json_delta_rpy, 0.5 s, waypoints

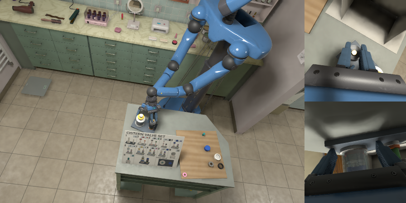R 686 126 884, 57 44 -69, -61 79 0, 94. L 660 229 1018, 13 60 -79, 98 -21 0, 23. Base. Camera 1170 714 2287, -38 -41 -83, -86 49 15

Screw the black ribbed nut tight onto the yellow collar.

{"right": {"position": {"x": -1.8, "y": -1.7, "z": -12.2}, "rotation": {"roll": -0.8, "pitch": 1.1, "yaw": 0.0}}, "left": {"position": {"x": -46.1, "y": 53.8, "z": 20.3}, "rotation": {"roll": -4.9, "pitch": -1.6, "yaw": 3.8}, "grip": 0.57}, "base": {"forward": -0.1, "left": 0.0, "turn_left": 0.0}}
